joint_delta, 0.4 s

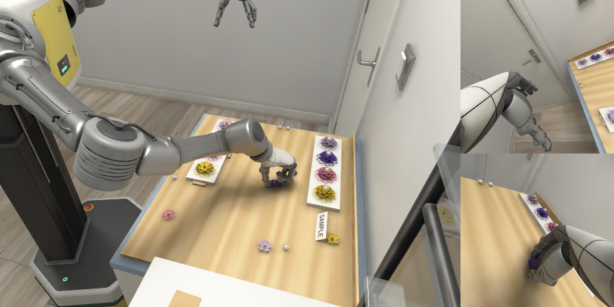R joints 60 60 -83 95 42 -39 60, 727 -280 29, 1 0 -100, 98 22 1, 28, tips 15 27 134, 26 71 137, 7 71 136, -11 44 71. L joints 74 62 -53 123 63 -91 73, 642 190 336, 0 0 -100, -100 0 0, 104, tips 9 10 133, 25 -112 135, 6 -113 135, -11 -113 131. Torso joints 740. Base. Camera 524 -952 702, 8 77 -64, 100 -9 1

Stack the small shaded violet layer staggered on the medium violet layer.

R503502499504506496498496t501502500i499496499m500499500r500500499 L500500500499500500500500 B500500500
